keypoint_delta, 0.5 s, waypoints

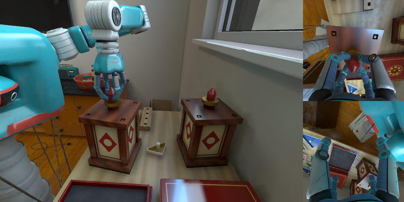R -349 85 198, 0 100 0, 43 0 90, 126, tips 0 -73 123, 72 0 123, 0 72 123, -72 0 123. L -120 181 414, 0 100 0, 80 0 60, 23, tips 0 18 124, 19 0 124, 0 -19 124, -18 0 124. Base. Camera 427, 1 43 90, 100 -2 0

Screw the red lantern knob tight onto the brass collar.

R500499500 L500502500490500471509500530t500480488i473500482m500530480r529500481 B499500500
